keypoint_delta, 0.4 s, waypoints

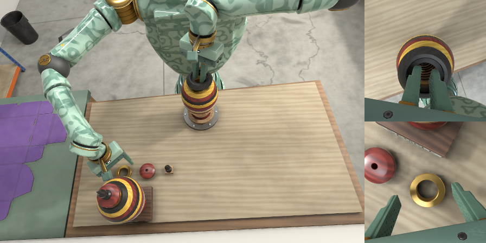R -307 764 184, 14 98 -15, -75 1 -67, 78. L -8 550 413, -10 98 -18, -85 1 52, 14. Base. Camera 1679, -10 90 43, 99 11 0

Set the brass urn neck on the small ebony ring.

R499502498500501497500500498 L497502501497500502504500497 B500500500
